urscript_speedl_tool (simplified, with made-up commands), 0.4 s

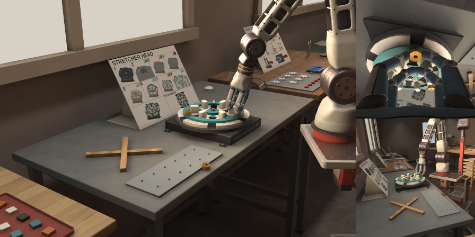R 202 487 1445, -22 97 11, -43 0 -90, 21, tips 18 -18 146, 18 19 146, -18 5 141, -18 -5 141. Base. Camera 584, -1 34 94, 100 2 0

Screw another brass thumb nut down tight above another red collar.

speedl(in_tool([0.007, -0.022, -0.001, 0.38, 0.01, 1.54]), a=5)
rq_move(243)
set_thumb([0.000, 0.000, 0.000])
set_index([0.000, 0.000, 0.000])
set_middle([0.000, 0.000, 0.000])
set_ring([0.000, 0.000, 0.000])
set_base([0.000, 0.000, 0.000])
